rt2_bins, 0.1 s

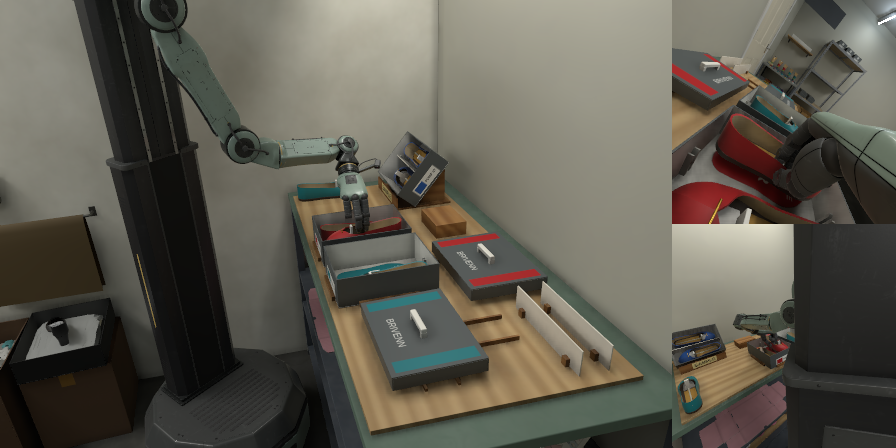R 421 327 90, 20 -17 -97, 67 -69 26, 0, tips 20 46 148, 31 64 150, 8 64 150, -14 51 68. Base. Camera 1367 -787 767, -62 66 -41, 75 66 -7

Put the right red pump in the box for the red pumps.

0 128 128 121 128 128 128 255 128 128 128 128 128 128 128 128 128 128 128 128 128 128 128
